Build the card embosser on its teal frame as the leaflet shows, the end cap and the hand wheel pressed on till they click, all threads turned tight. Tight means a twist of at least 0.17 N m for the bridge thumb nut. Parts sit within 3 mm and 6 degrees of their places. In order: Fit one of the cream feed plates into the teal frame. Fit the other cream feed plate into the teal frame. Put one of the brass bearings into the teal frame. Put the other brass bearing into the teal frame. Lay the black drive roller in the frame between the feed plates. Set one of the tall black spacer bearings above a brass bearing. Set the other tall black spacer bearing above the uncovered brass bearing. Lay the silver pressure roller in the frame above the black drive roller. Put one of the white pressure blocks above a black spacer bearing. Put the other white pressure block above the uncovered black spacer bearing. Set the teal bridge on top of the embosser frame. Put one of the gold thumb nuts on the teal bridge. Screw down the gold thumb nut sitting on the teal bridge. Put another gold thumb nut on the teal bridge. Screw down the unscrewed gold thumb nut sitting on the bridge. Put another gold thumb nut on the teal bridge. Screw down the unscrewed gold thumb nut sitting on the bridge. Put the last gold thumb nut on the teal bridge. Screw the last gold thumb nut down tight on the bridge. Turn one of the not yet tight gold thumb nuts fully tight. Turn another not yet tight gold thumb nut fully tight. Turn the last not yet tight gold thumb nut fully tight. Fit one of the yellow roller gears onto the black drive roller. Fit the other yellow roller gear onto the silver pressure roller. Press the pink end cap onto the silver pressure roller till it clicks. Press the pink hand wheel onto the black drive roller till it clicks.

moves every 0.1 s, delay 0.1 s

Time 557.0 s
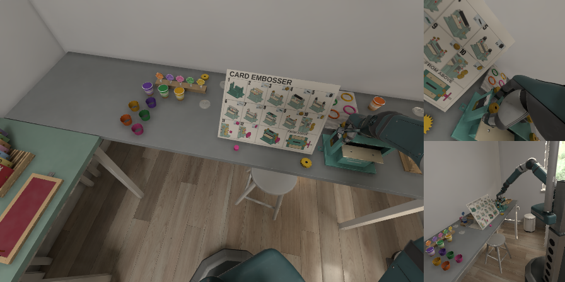C558 R624650350510599497537499593016t516527625i516572626m507544574e575550258 E564558

R517501491i500492499
R513500510i500492499
R508500521i500498500
R498500516499498500500
R491499505500498500500i500502500
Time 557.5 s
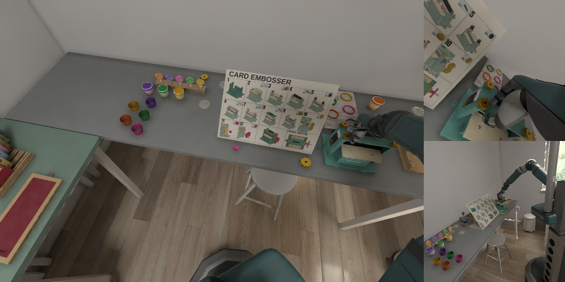C558 R630651353510599496540500592013t516527625i515566626m507544574e577554261 E564558

R492499500
hold
hold
R499500501t503502500
R496500502500499500500
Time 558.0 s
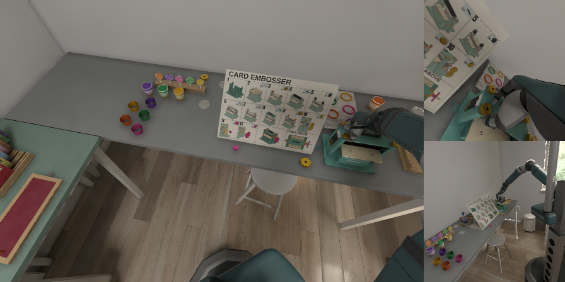C558 R628650353510599496538500592016t513525625i515567625m507544574e576554261 E564558

R490500505500498500500t504503500
R486500508500497500500t504504499
R485500511500497500500t505506499
R489500508t504508498
R495500496
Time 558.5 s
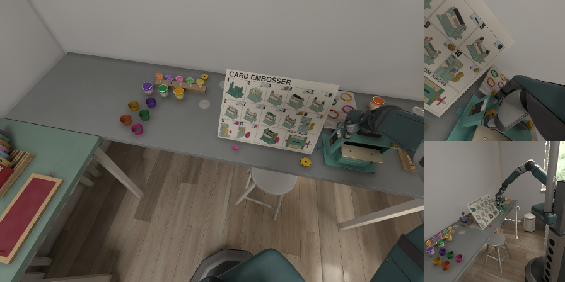C558 R623650356510599496535500594017t516524625i515567625m507544574e575554262 E564558

R501500487500501500500t499501500
R508500486500503500500t498498501
R511498492
R508495496
R503491498
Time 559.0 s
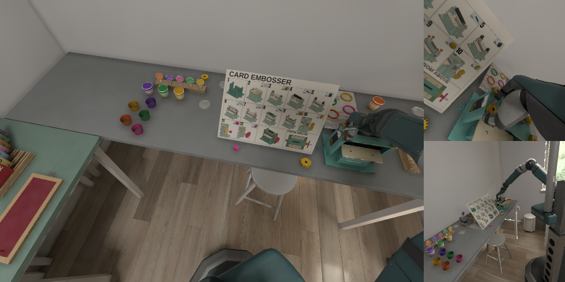C558 R625650352510599496537500593014t516527624i515568625m507544574e575552260 E564558

R500489499
R500490500
R500493501
R500496500
R500498500
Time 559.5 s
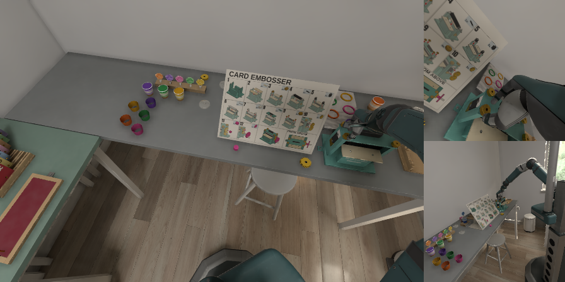C558 R625646352510599496537500593014t516527625i515568625m507544574e574550259 E564558

hold
hold
hold
Rt509504500i500504501m500499503
Rt535520494i499532498m499504523
Rt549539480i503555488m496541549
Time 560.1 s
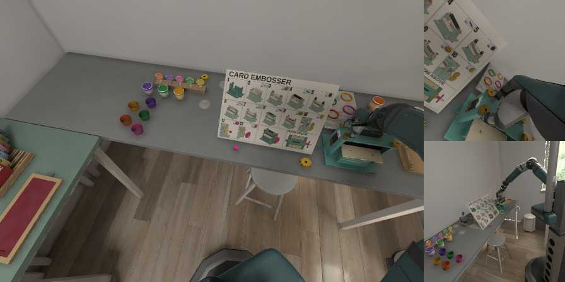C558 R625645352510599496537500593013t529532624i515577627m507543582e574550259 E564558

Rt540554464i510562475m495595533
Rt507558456i511543475m498597505
Rt489542467i508520484m503562482
Rt492518484i503504496
Rt495504497i499494506
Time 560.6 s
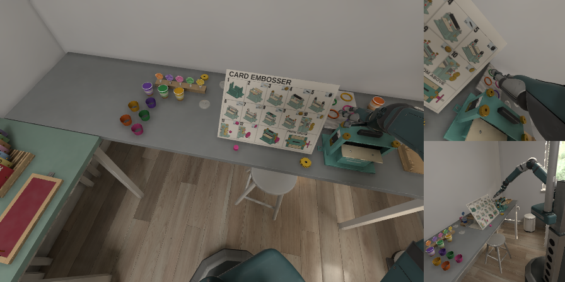C558 R625645352510599496537500593028t561600576i525640600m503646610e574550259 E564558

Rt498489508i492467523m500469516
Rt491475513i490435527m500418508
Rt480462510i494426517m502406474
Rt468456497i499444503m503435453
Rt474467495m502477464
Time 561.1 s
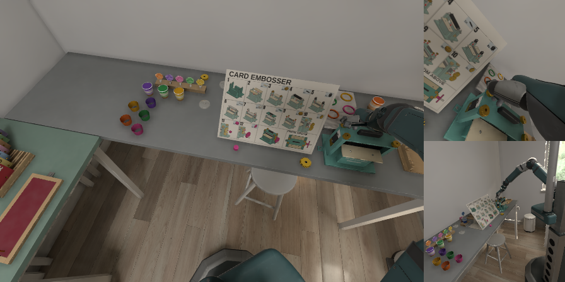C558 R625645352510599496537500593000t544572588i516568629m505554603e574550259 E564558

Rt485482494
Rt494493497i500497499m500498493
Ri500497499m500500495
R495500500501503503500t498498499i501496499
R489500501503507506500
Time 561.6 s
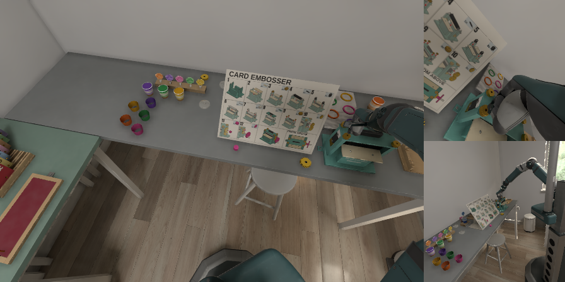C558 R624645352509600496538500592000t523545581i517549625m506544575e574550258 E564558

R487504502503508506500
R488509502503507506500t499499499i500499500
R492512502502505504500
R497512500
R502508498
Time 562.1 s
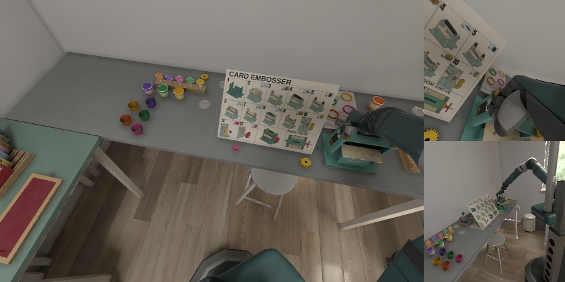C558 R619650353500600500548500588000t521544580i517548624m506544575e573551260 E564558

R506503497500501500500
R507500497
R507499497500501500500
R506500498500501500500
R507500498
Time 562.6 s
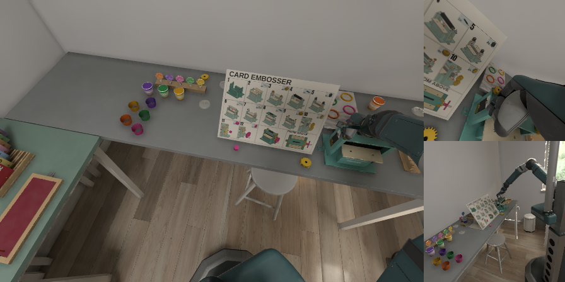C558 R622651352500600500549500587000t521544580i518546624m506544575e575551259 E564558

R510499500500501500500
R512499504
R513499506i499503501
R513498507i498506502
R513497508i498510504
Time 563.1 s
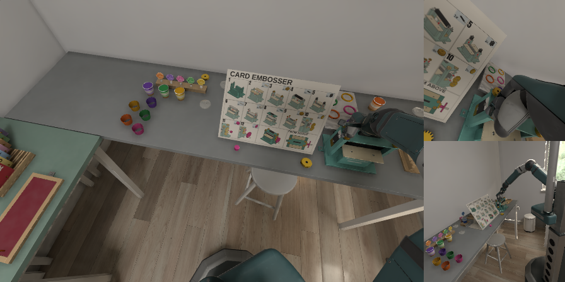C558 R624651354500600499549501587000t521543580i519536619m506544575e576553261 E564558

R513496508i497513506
R511496506i496517508
Ri495521510
hold
Ri495523510
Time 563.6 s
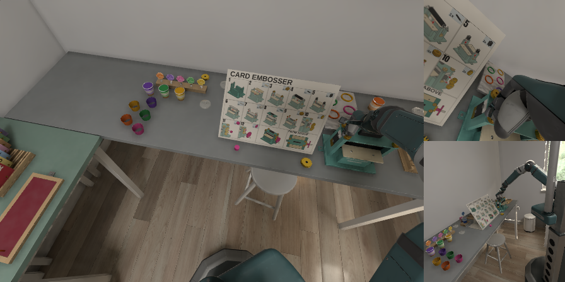C558 R626651356500600499550501587000t521542581i520531617m506544575e578555263 E564558

Ri494527510
Ri494529511
Ri494529510
R511498505i494530510
R512498506i494531510
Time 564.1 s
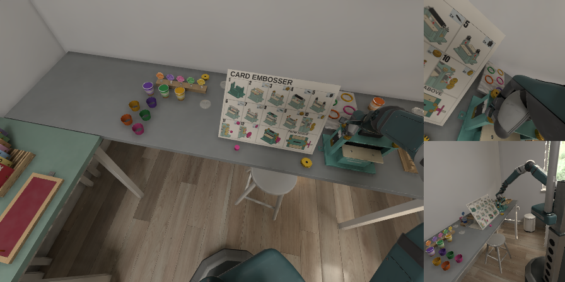C558 R626651356500600499550501587000t521542581i520533618m506544575e578555263 E564558

R512498507i493532510
Rt500502500i493534510
Ri493536510
Rt500501500i493537510
Ri493538510
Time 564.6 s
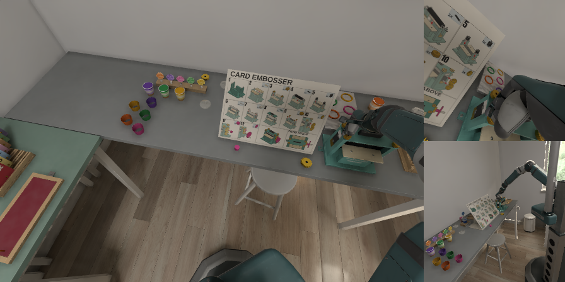C558 R626651356499600499550501587000t521542581i520533618m506544575e578555263 E564558

Ri492539510
Ri492541510
Ri492542510
R509498503i492543510
R506498500i492544510
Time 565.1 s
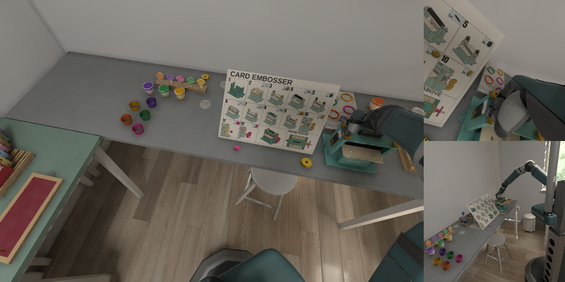C558 R625651356499600500550501587000t521542581i520535619m506544575e578555263 E564558

R503499498
R501500498t500501500i492542508
R499501499501499500500t500502499i493540507
R497502500500498500500i493539505
R496499503i493537504
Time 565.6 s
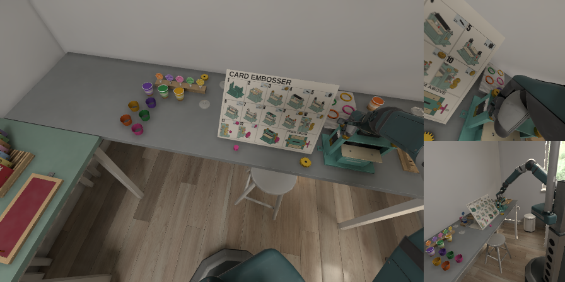C558 R622650355500600500549500587000t521544580i514568628m506544575e575552261 E564558

R494492502500499500500i500499500
R494485501i502487499
R497483501500499500500i503481498
R500487501i502485498
R501493500500500500500i501490498
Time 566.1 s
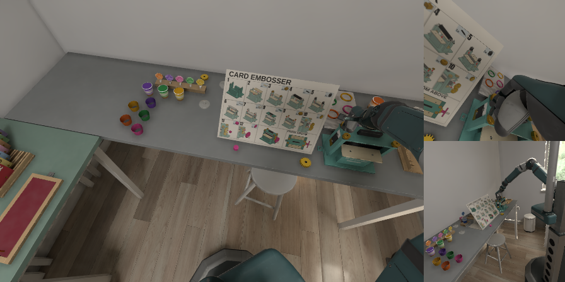C558 R620645355500600500548500588000t521544580i516559627m506544575e573551260 E564558

Ri501493498
Ri501494498
hold
R501501506i500498499
R502503516500499500500i500499500
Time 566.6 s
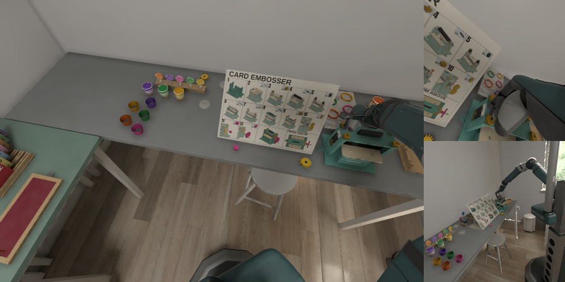C558 R621644356500600500548500588000t521544580i517548624m506544575e573551260 E564558

R503506523500498500500
R504509526500498500500
R503512519
R502515509
R502511501
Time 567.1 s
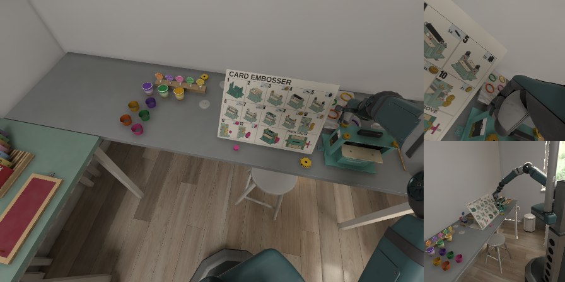C558 R622648366500600500546500589000t521544580i517548625m506544575e575558266 E564558

R505505497
R507502496500501500500
R507500496
R506500498500501500500
R507499498
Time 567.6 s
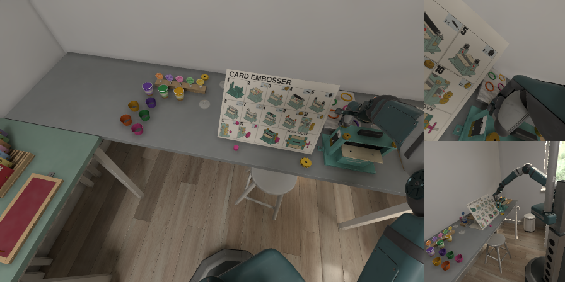C558 R624651365500600500547500588000t521544580i517547624m506544575e577560267 E564558

R510499500500501500500
R511499503i499502501
R512499506i499505502
R513498507501501500500i499506502
R513498507
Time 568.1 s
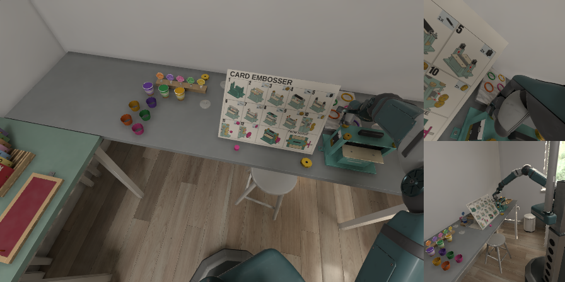C558 R627651367500600500547500588000t521544580i519540621m506544575e579562269 E564558

R512497506i498509504
R511497504i497512505
Ri497515506
Ri496517507
R508496500i496519508
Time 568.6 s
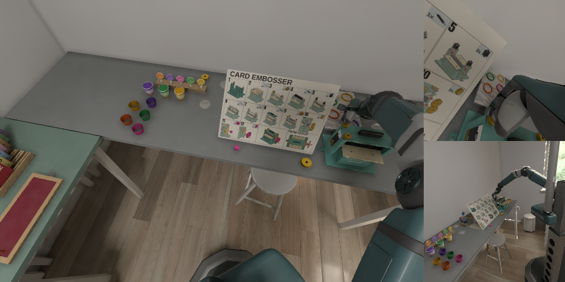C558 R628651370500600500548500588000t521544580i520535618m506544575e580565270 E564558

Ri496520508
Ri496522508
Ri495523507
R508498501i495524507
R508499502i495524506
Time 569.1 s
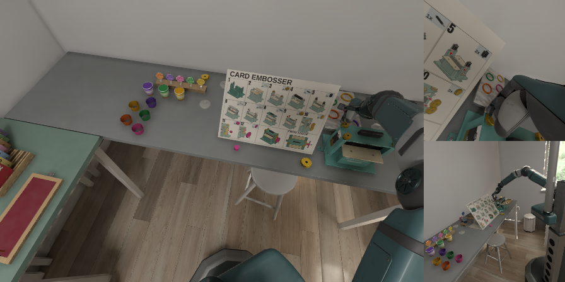C558 R629650370500600500548500588000t521544580i517550625m506544575e580565270 E564558

R500500504i500501500
R496499504i501492498
Ri502490498
Ri501496499
R502500499
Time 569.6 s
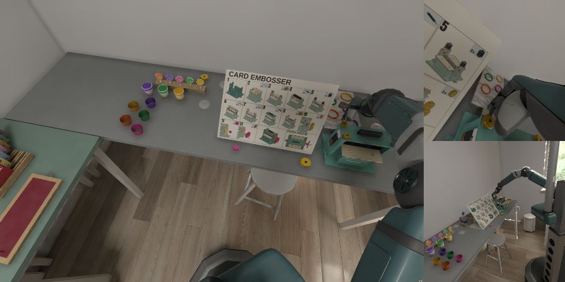C558 R629651371500600500548500588000t521544580i517549625m506544575e579566271 E564558

hold
hold
R499500502
R498500503500499500500
R493500502
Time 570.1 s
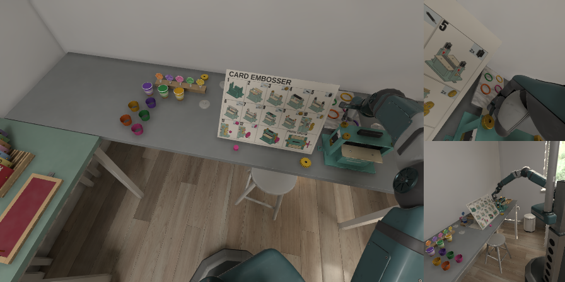C558 R629651372500600500548500588000t521544580i517548625m506544575e580567271 E564558

R488499499500498500500
R485499495
R486500491500499500500
R490500488
R494500486
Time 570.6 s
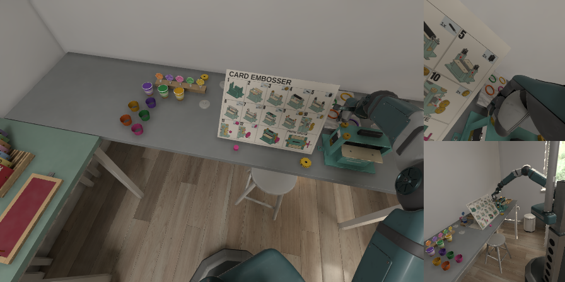C558 R623651369500600500546500589000t521544580i517548625m506544575e577563270 E564558

R500500489
R505499494500501500500
R507500496
R507500497500501500500
R507500498500501500500
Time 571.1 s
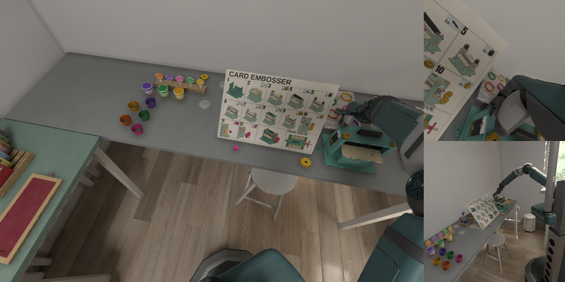C558 R624651365500600500547499589000t521544580i518548625m506544575e577560267 E564558

R508500499
R510500502500501500500
R511499505
R512499507500501500500
R513498507i498506502
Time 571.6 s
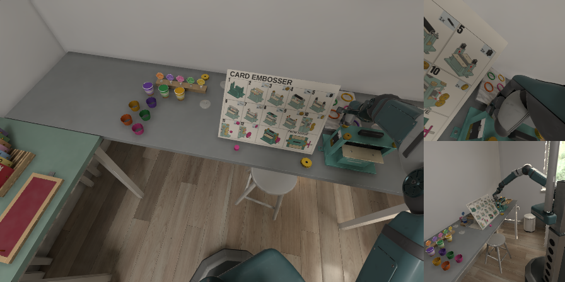C558 R627651367500600500547500588000t521544580i519539621m506544575e579563269 E564558

R513498507i497512504
R512497507i497512505
R511496505i496517508
Ri495520509
Ri494526510
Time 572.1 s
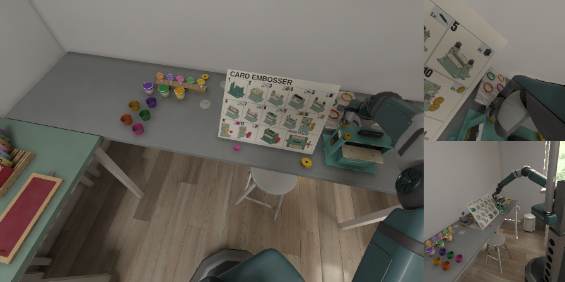C558 R628652369500600499548501588000t521543581i520532617m506544575e580565271 E564558

Ri494527510
Ri494529509
R510496504i493530509
Ri493532510
R511497505i493533509
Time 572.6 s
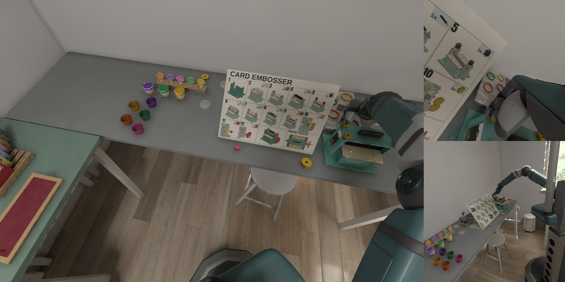C558 R628651369500600500548500588000t521542581i520535619m506544575e580565271 E564558

R512497507i493535509
Ri492537509
R511497506i492539509
Ri492540509
Ri492541509
